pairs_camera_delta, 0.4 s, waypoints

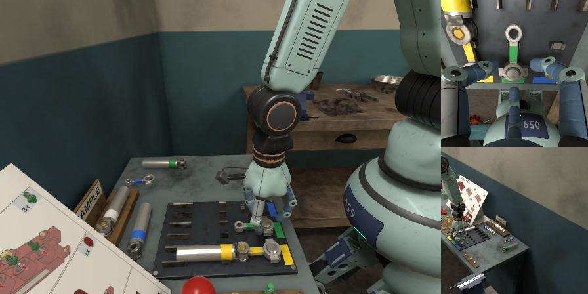R 96 156 511, 3 88 48, 45 -44 78, 51, tips 0 -34 147, 29 17 147, -29 17 146. Base. Camera 432, -1 -88 -48

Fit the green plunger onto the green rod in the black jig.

position x=-32 y=-45 z=+12 rotation rx=-0.1 ry=-2.4 rz=-1.2 grip=+14 thumb thumb_x=+0 thumb_y=-8 thumb_z=+0 index index_x=+7 index_y=+4 index_z=+0 middle middle_x=-7 middle_y=+4 middle_z=+0
